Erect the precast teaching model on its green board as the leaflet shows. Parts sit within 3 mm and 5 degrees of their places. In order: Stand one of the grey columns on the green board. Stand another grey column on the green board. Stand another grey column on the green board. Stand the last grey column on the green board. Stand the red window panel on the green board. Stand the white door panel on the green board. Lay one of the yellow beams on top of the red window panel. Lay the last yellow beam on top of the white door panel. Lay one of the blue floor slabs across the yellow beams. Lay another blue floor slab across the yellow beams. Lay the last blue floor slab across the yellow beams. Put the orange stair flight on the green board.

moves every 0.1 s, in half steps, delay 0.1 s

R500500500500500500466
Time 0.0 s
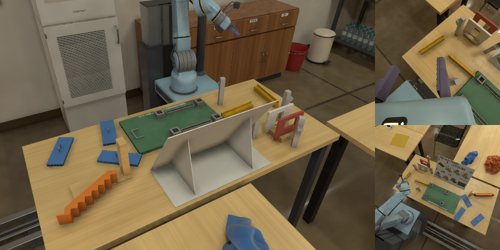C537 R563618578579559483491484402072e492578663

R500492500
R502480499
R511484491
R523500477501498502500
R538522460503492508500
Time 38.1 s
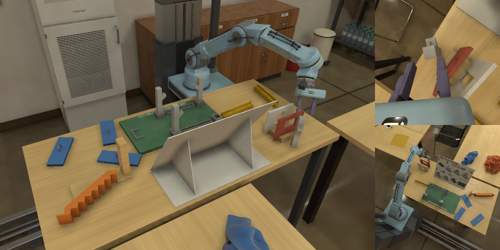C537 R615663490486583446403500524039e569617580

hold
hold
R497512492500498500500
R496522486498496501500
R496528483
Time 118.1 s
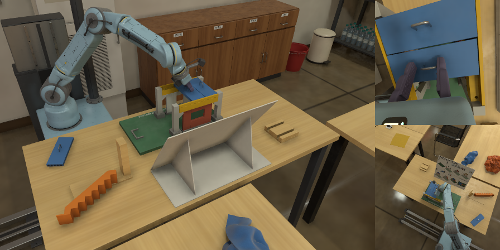C537 R512658525542587526552500415039e419596550

R491478489
R481464486
R474464486
R467478483500502500500
R446496476500504500500
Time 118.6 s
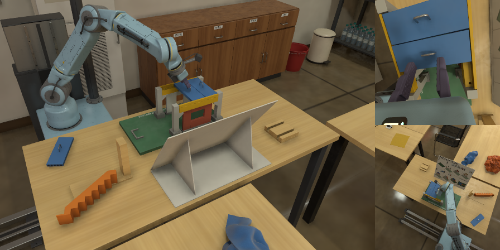C537 R507652522543587526552500415039e415593548

R422512465500506500500
R407522461500510500500
R400528458501512502505e440468496
R398530457501512502500e442472495
R400530458500510500500
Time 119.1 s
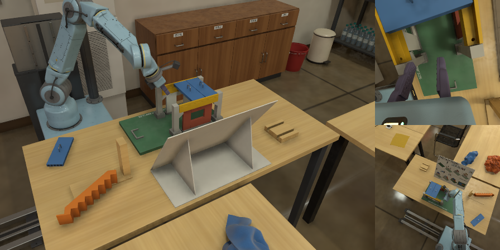C537 R485656511545587522545500411043e401585547

R399528456500512500500
R398528457501512502500
R399530459501512502500
R400530458499512503500
R400528458498510501500
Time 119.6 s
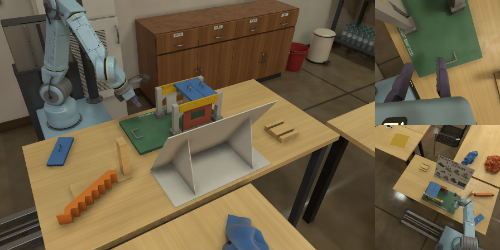C537 R457664499547587517535500406044e385579543

R399530456500510500500
R399530456500512500500
R400530458501512502500
R399528459501512502500
R401528455500512500500
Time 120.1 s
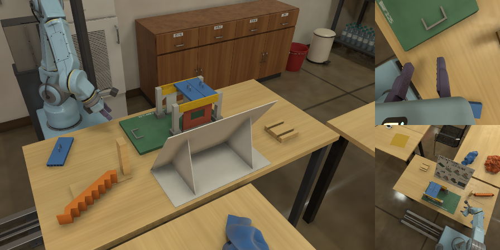C537 R430672487548587512525500403044e375577539

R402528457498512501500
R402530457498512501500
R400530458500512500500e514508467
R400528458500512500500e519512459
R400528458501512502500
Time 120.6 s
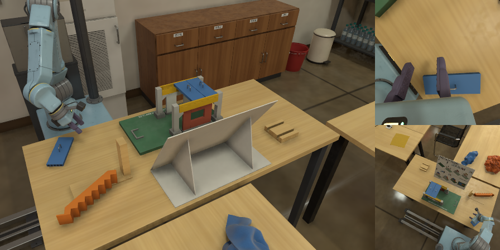C537 R400680474550587506513499401044e376578530

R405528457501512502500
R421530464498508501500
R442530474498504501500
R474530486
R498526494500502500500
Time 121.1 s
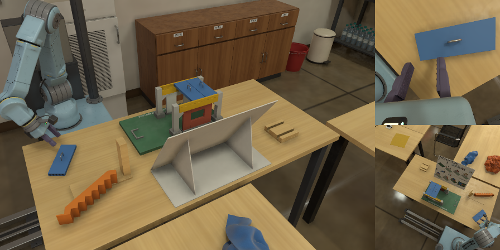C537 R381688466550587503507499400044e379583515

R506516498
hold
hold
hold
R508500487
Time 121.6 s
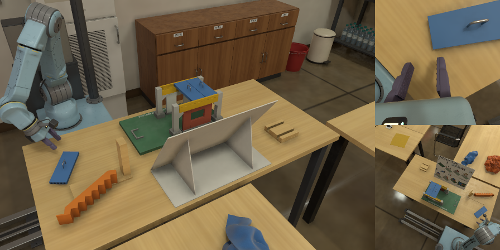C537 R382690466550587503506499400044e380584514

R516500473
R524502453500502500500
R530500437
R535500429500502500500
R533500433500504500500
